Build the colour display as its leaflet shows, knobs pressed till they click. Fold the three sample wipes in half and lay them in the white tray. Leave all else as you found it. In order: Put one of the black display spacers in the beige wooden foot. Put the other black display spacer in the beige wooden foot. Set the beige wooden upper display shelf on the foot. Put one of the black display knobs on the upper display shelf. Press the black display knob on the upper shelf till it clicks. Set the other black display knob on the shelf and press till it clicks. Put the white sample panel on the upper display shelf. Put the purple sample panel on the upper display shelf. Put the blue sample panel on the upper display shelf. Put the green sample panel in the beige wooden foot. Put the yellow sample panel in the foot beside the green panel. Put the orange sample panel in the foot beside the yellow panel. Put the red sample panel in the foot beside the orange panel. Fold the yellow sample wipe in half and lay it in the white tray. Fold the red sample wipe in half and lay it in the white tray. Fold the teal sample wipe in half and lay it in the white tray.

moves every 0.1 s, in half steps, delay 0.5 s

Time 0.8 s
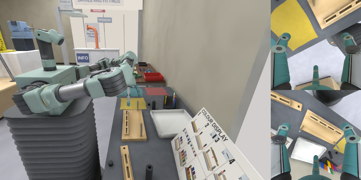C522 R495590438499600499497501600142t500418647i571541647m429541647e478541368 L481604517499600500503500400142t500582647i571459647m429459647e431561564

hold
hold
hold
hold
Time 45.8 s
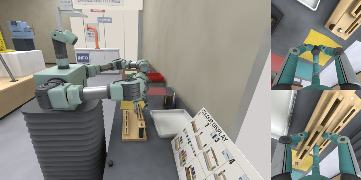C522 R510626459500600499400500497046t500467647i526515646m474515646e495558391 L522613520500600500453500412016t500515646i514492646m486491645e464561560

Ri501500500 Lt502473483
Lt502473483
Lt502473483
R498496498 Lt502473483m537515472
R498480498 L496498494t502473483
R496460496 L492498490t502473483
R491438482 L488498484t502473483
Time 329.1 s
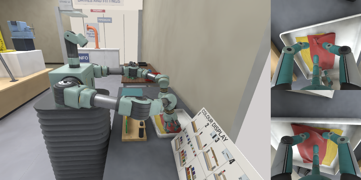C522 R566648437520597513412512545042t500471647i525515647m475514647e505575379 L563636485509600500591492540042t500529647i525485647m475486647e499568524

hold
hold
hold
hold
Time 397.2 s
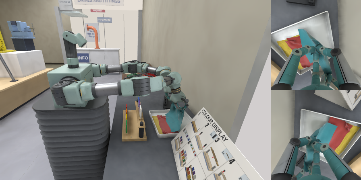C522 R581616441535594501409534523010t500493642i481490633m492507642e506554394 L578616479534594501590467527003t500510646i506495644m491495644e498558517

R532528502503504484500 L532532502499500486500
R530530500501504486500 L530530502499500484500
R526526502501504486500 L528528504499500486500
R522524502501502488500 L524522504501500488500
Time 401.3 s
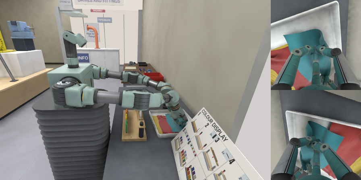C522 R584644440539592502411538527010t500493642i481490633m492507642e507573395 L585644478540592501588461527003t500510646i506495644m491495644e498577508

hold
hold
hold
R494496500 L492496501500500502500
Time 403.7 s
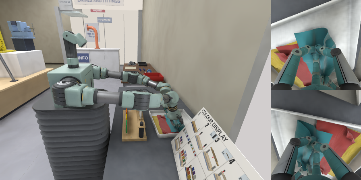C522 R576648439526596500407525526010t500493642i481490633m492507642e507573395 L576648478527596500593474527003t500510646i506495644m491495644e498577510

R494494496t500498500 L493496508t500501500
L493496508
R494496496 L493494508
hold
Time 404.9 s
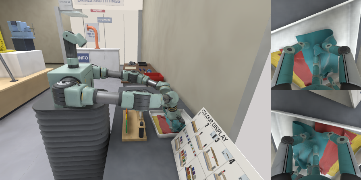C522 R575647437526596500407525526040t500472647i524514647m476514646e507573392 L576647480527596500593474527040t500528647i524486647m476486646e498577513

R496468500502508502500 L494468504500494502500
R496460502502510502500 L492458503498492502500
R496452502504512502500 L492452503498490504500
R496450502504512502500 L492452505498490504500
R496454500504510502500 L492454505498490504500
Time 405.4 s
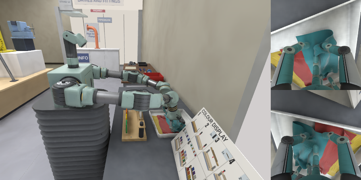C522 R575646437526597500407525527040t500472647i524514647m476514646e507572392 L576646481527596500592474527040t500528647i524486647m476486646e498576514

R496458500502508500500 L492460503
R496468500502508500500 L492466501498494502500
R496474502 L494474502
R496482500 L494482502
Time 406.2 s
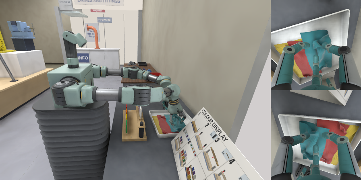C522 R575635438525597500410523537040t500472647i524514647m476514646e507565392 L575635482525597501591477535040t500528647i524486647m476486646e499569516

hold
R500502500500502502500t500504500i496498500m503498500 L496502498500498500500t500496500i496502500m503502500
R502508500502504502500t500505500i495498500m504498500 L496506494498494502500t500495500m504502500
R506516498502508504500t500505500i495498500m504498500 L497514490498488502500t500499500i499500500m501500500
R510522497502510504500t500501500i498499500m501499500 L495520486496484504500t500493498i491505497m509505497
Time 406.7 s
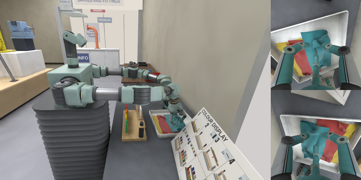C522 R575634438524597500410522538040t500472647i524514647m476514646e507564391 L575634482524597501590477537040t500528647i524486647m476486646e499568516

R512526497502512506500t500507497i491494496m509495496 L497524484496482504500t500499500i498501500m502501500
R512528499504512506500t500502500i498499500m502499500 L497524482494480504500t500494498i493504497m506503498
R510530499504510506500t500505498i494496497m506497497 L497526484496482504500t500502501i502499501m498499501
R506530498502508504500t500498502i503502502m498501502 L495528488496484502500
R502532498 L495530490
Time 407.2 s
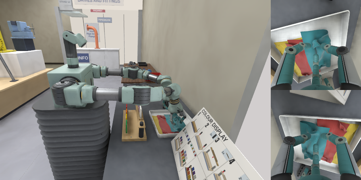C522 R575635438523597501411521540031t500476646i520512647m479512646e507565393 L575635481524597501589478539033t500524647i522488647m478488646e499569514

R498532498 L494528494i502499501m498499501
R496528498500502500500 L494526498
R494524498 L494524500
R494518498 L494518502
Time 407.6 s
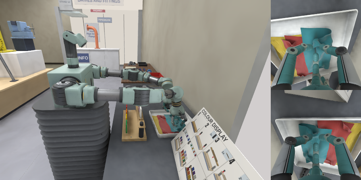C522 R578640437519598501413517546020t500481645i515508645m485509644e507571401 L575640478521598501585481550025t500521646i517490645m483490645e499573507

R494514500 L494512502500500500500
hold
hold
L494498500
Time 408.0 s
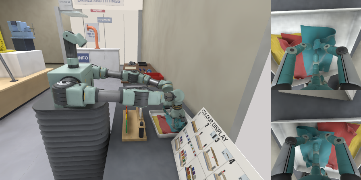C522 R579645437519598500413516547026t500479647i518510647m482510647e506574403 L575644477521598500583482552029t500523647i519489647m480489646e499575506

hold
hold
hold
hold
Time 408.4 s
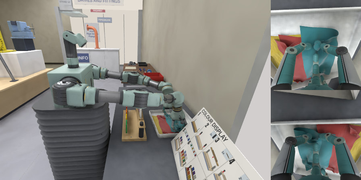C522 R579648437518598500414516548026t500479647i518511647m482510647e506576405 L576647477521598501583482552030t500523647i520489647m480489647e499577505

hold
hold
hold
R492496497
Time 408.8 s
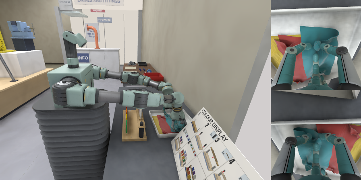C522 R579649437518598500414516548026t500479647i518511647m482510647e506576405 L576647477521598500583482552030t500523647i520489647m480489647e499577504

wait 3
Rt500505500i496498500m504498500 Lt500496500i496502500m503502500
R492498499t500506500i495497500 L494498502t500495500m504502500
Rt500506500i495497500m505497500 L494498504t500495500i495503500m504502500
R494500500t500506500i495497500m505497500 Lt500495500i495503500m504502500
R494500498t500506500i495497500m505497500 L494500504t500495500i495503500m504503500
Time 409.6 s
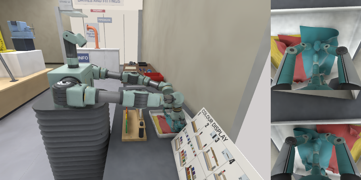C522 R579649437518598500414516548026t500479647i518511647m482510647e506576404 L576647477521598500583482552030t500523647i520489647m480489647e499577504

Rt500506500i495497500m505497500 Lt500495500i495503500m504503500
R494500498t500506499i494497499m505497499 Lt500495500i495503500m505503500
Rt500506499i494497499m505497499 L494498502t500495500i495503500m505502500
Rt500506500i495497500m505497500 Lt500495500i495503500m505503500
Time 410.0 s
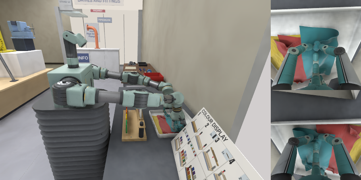C522 R579649437518598500414516548013t500486647i513508647m487507647e506576404 L576648477521598501583482552019t500517647i515492647m484491647e499578504

Ri495497500 Lt500494500i494503500m505503500
Rt500502499i494496499m506496499 Lt500494499i494504499m506503499
Rt500507496i493496496m506496496 Lt500492499i493505498m506503499
Rt500512494i488493492m512493492 Lt500496498i496503497m507504498
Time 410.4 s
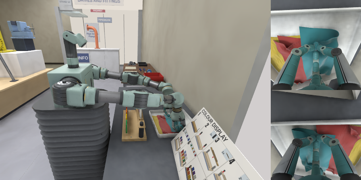C522 R579649437518598500414516548002t500492647i508505647m492505647e506576404 L576648477521598500583482552008t500512647i510494647m489494647e498578504

Rt500516492i483491488m517490488 Lt500493497i492505496m506504497
Ri483490488m518488488 Lt500489494i486509492m512507493
Rt500515492m517488489 Lt500485492i481512488m517510489
R492496499 Lt500483491i480512487m518511488
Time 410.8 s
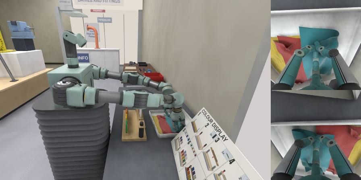C522 R579649437518598500414516548000t500492649i506503649m492504649e506577405 L576648477521598500583482552002t500509648i507495649m492495648e498578503

Ri485490490
hold
hold
hold
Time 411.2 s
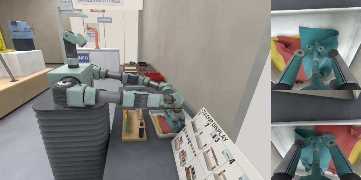C522 R579650437518598500414516548000t500494648i504504647m493505648e506577405 L576648477521598500583482552001t500508649i507495649m492495649e498578503

hold
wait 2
L492496503500504500500
R492494497 L490494503502508500500
R490490497 L489492507504512500500
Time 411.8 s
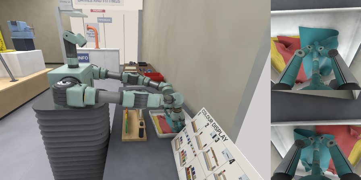C522 R579650437518598500414516548000t500494648i504504647m493505648e506577404 L576648477521598500583482552001t500508648i507495649m492495649e498578504

R488488495 L489488509504516500500
R486488495500500498500 L489488511504520500500
R486488495 L489488511504520500500
R488490497500498498500 L489490509504518500500
R490490497 L491490507
L492492505502508498500
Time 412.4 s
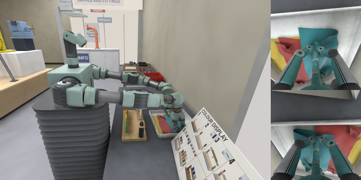C522 R579649437518598500414516548000t500494648i504504647m493505648e506576404 L575648478521598501585482549001t500508648i507495649m492495649e498578505

L494494504
hold
L496496502500500500500
hold
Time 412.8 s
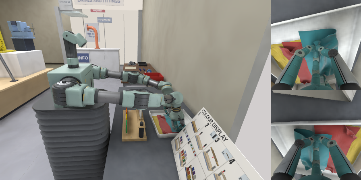C522 R578648436519598501414517547000t500494648i504504647m493505648e507575400 L575647479520598501590481539001t500508648i507495649m492495649e499576508

L494496500
hold
hold
R496498500
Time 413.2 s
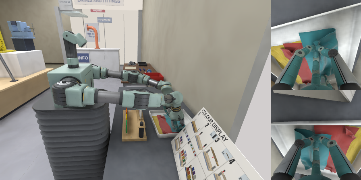C522 R577647436519598501413517547000t500494648i504504647m493505648e507574399 L575646480521598501591480537001t500508648i507495649m492495649e499576509

hold
R496498500
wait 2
R494496500 L494498504500504500500
L492498505502510500500
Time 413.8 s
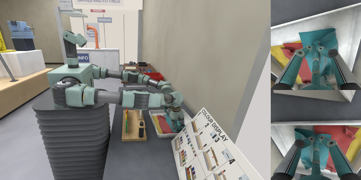C522 R577647436519598501413517547000t500494648i504504647m493505648e507574399 L575646480521598501591481537001t500508648i507495649m492495649e499576509

R492494497 L489498509502516500500
R490494497 L489496513504522502500
R488492497 L487496515504524502500
R488492497 L487496517506526502500
R488492495 L487498517506528502500
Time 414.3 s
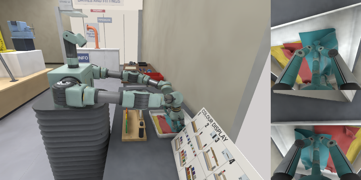C522 R577648436519598501413517547000t500494648i504504647m493505648e507574399 L575646480521598501591481536001t500508648i507495649m492495649e499576509

R488494495 L487498517506528502500
R488494497 L487498515506528502500
R490494497500502500500 L489498515504526502500
R490492497 L489498515504526502500
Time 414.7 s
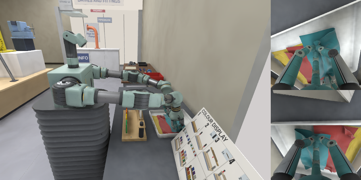C522 R577647436519598501413517547000t500494648i504504647m493505648e507574398 L573646482520598500595481525001t500508648i507495649m492495649e498576511

R490492497 L489498515504528502500
R490492497500500502500 L487498515506528502500
R490492497 L487498517506528502500
R490492497 L487498517506526502500
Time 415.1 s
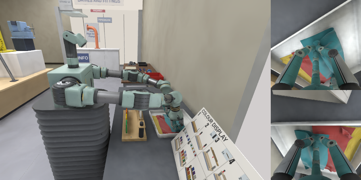C522 R576647435519598501413517547000t500494648i504504647m493505648e507573396 L572646484518598501598482510001t500508648i507495649m492495649e498575514

R490492495 L489500517504526502500
R490492495 L489500515504528502500
R490490499500500502500 L489500511504528502500
L489498511504526502500
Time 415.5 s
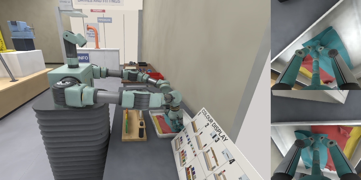C522 R574646435519598501414516548000t500494648i504504647m493505648e507572394 L571647487517599500598483492001t500508648i507495649m492495649e498574517

R492492499 L489498509504522502500
R492494499t500505497i496495497m507497496 L491498507504518502500
R492494499 L492498505
Ri495495497m508496496 L494498504502508500500
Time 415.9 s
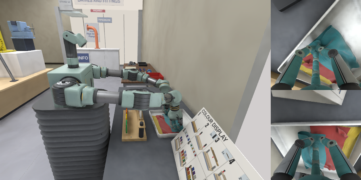C522 R574645435518598500414516548000t500494648i504504647m493503648e507572393 L570647489515599500596485477001t500508648i506495649m492495649e498574520

Rt500505497i495496497m507496496
Rt500504498i497497498m506497497
hold
Rt500505497i496497497 L496496500
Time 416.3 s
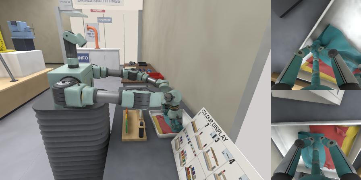C522 R573645435517598500413515548000t500493648i505504648m492504648e507571393 L569647491514599500594487468001t500508648i506495649m492495649e497574521

hold
Rm507497496
Ri495496497m508496496
Rm507496496
hold
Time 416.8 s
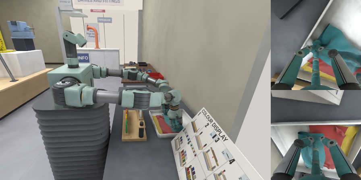C522 R573644435517598500413515548000t500493648i505504647m492503648e507571392 L569647491514599501593487465001t500508648i506495649m492495649e497574521

Ri495497497 L496496500
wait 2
R496492500t500502498i498498498m504498497
R498488502t500490500i509505500m493504499
R498482502500502500500t500478499i520512500m482511499
R500480504500504498500t500475499i523514500m479513499
R500476506t500483499i517510500m484510500
R499476508t500493500i509504500
R499476508500502498500i503501500
R499476510500504498500
